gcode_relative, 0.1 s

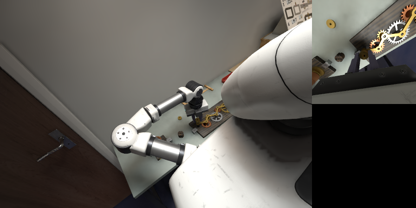R 523 -141 83, -1 -1 -100, -47 -88 1, 25. Base. Camera 148 202 746, 68 -26 -68, -56 -79 -26

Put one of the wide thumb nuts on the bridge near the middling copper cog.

G91 G1 X-0.2 Y-0.3 Z-0.4 A0.0 B0.0 C0.0 S0.0
